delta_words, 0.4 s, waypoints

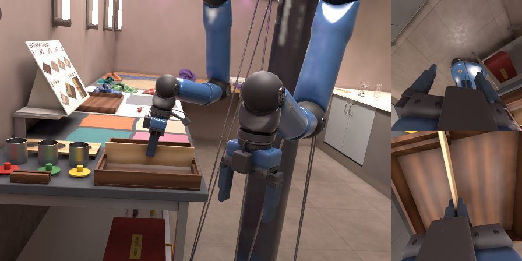R -112 371 1059, -17 99 -2, -11 0 99, 10. L 129 302 606, 0 100 0, -74 0 67, 94. Base. Camera 1286, 3 26 97, 99 -10 0

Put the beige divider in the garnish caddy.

R right 1 down 10 close 10 B500500500
